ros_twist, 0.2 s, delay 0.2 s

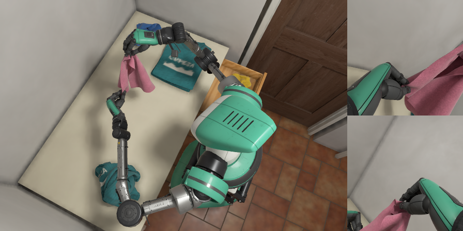R 558 -110 1311, 52 49 -70, 64 32 70, 0, tips 15 39 126, 21 52 126, 1 52 126, -12 47 122, -28 49 110. L 576 -21 1099, 5 -96 -26, -100 -3 -7, 0, tips 15 -40 125, 21 -50 126, 4 -45 125, -12 -47 122, -28 -49 109. Base. Camera 135 352 2187, 15 -32 -93, -89 -45 2

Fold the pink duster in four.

right_twist: {linear: {x: -0.024, y: -0.078, z: -0.073}, angular: {x: 0.53, y: 0.40, z: -0.09}}
right_gripper: {position: 0.000}
right_thumb: {thumb_x: 0.000, thumb_y: 0.000, thumb_z: 0.000}
right_index: {index_x: 0.000, index_y: 0.000, index_z: 0.000}
right_middle: {middle_x: 0.000, middle_y: 0.000, middle_z: 0.000}
right_ring: {ring_x: 0.000, ring_y: 0.000, ring_z: 0.000}
right_little: {little_x: 0.000, little_y: 0.000, little_z: 0.000}
left_twist: {linear: {x: 0.002, y: 0.079, z: 0.091}, angular: {x: 0.59, y: -0.35, z: 0.16}}
left_gripper: {position: 0.000}
left_thumb: {thumb_x: 0.000, thumb_y: 0.000, thumb_z: 0.000}
left_index: {index_x: 0.000, index_y: 0.000, index_z: 0.000}
left_middle: {middle_x: 0.000, middle_y: 0.000, middle_z: 0.000}
left_ring: {ring_x: 0.000, ring_y: 0.000, ring_z: 0.000}
left_little: {little_x: 0.000, little_y: 0.000, little_z: 0.000}
cmd_vel: {linear: {x: 0.000, y: 0.000}, angular: {z: 0.00}}
